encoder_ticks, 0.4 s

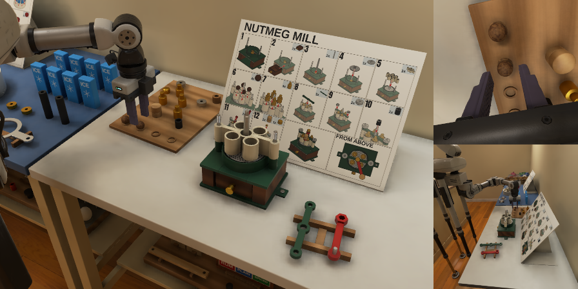R joints -51 95 86 113 83 91 37, 689 -48 50, 0 0 -100, 99 -17 0, 35. Torso joints 606. Base. Camera -114 -543 645, 75 27 -60, 33 -95 -1
1469,3134,3032,3336,2996,3085,2472,35,606,0,0,2048

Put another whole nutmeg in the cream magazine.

1469,3118,3058,3341,3022,3067,2470,35,606,0,0,2048
